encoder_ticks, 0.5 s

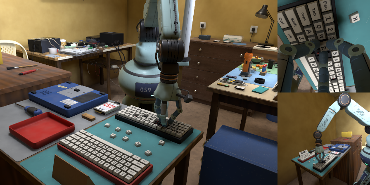R joints -2 37 99 0 37 86, 504 20 872, 0 0 -100, 12 -99 0, 13, tips 0 -16 146, 13 6 146, -12 7 146. Torso joints 286. Base. Camera 1238 -121 1257, -93 5 -35, 5 100 3
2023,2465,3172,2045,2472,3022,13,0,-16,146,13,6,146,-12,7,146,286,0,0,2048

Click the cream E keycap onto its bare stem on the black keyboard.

2023,2472,3173,2044,2465,3018,18,0,-19,147,15,8,147,-14,8,147,286,0,0,2048
